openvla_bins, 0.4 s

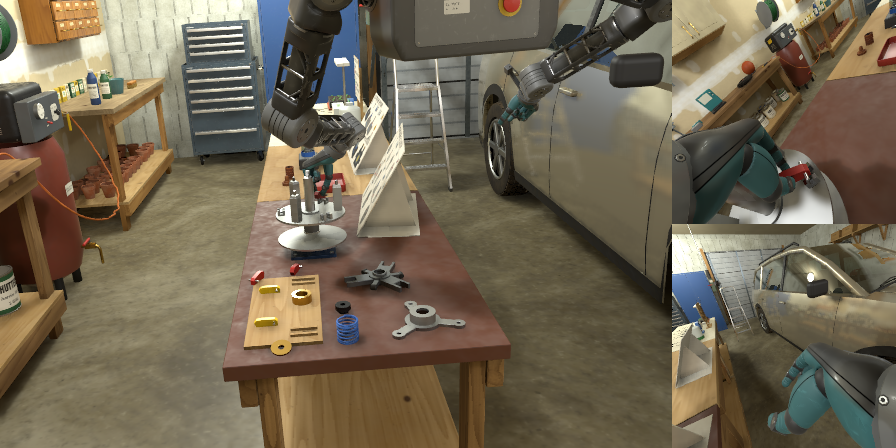R 511 -312 1881, -44 57 70, 69 -29 67, 26, tips 15 18 125, 15 76 126, 6 43 74, -10 41 66. L -51 -96 1840, 0 94 35, 90 15 -42, 1, tips 16 -34 124, 16 -56 126, 7 -45 63, -10 -43 55. Base. Camera 704, -6 -94 -34

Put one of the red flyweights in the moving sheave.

128 128 128 128 128 128 69 128 128 128 128 128 128 128 128 128 128 128 128 128 133 130 128 128 128 0 128 128 128 128 128 128 128 128 128 128 128 128 128 128 128
